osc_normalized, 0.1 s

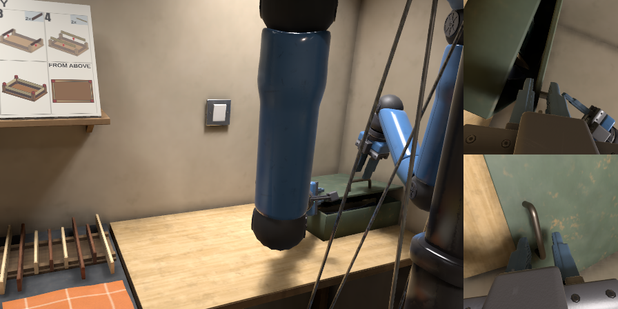R 438 -347 195, 27 1 -96, 96 2 27, 31. L 449 -188 131, 49 -85 -19, 23 -9 97, 21. Base. Camera -424 577 549, 85 -45 -26, -45 -89 5

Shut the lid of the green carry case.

[0.007, -0.001, -0.025, 0.001, 0.014, 0.000, 0.33, 0.000, 0.000, 0.000, 0.000, 0.000, 0.000, 0.57, 0.000, 0.000, 0.000]
